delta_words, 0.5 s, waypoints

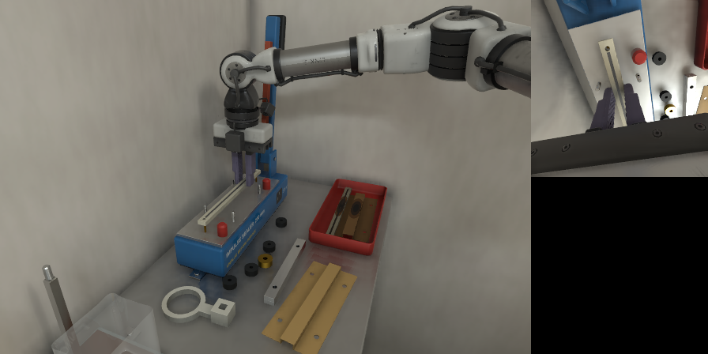R -45 324 672, 0 100 0, 92 0 -39, 15. Base. Camera 428, 0 43 90, 100 0 0

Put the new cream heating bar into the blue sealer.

R down 8 tipaway 0 close 6 B500500500
